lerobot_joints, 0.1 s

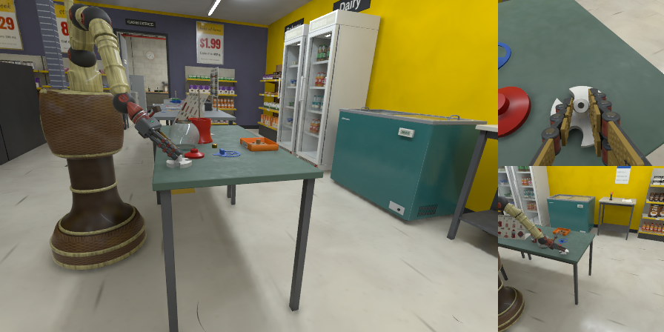R joints 70 41 50 55 105 29 45, 422 -706 791, 64 -39 -66, -52 -85 0, 23. Torso joints 249. Base. Camera 297 -1725 1050, 38 87 -29, 92 -39 4
{"j1.pos": 70.4, "j2.pos": 41.2, "j3.pos": 50.2, "j4.pos": 55.3, "j5.pos": 104.9, "j6.pos": 29.5, "j7.pos": 44.8, "grip.pos": 17, "t1.pos": 248.7, "forward.pos": 0.0, "left.pos": 0.0, "turn_left.pos": 0.0}

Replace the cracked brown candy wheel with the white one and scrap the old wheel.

{"j1.pos": 70.1, "j2.pos": 37.1, "j3.pos": 50.0, "j4.pos": 58.7, "j5.pos": 103.8, "j6.pos": 29.1, "j7.pos": 46.4, "grip.pos": 9, "t1.pos": 248.7, "forward.pos": 0.0, "left.pos": 0.0, "turn_left.pos": 0.0}
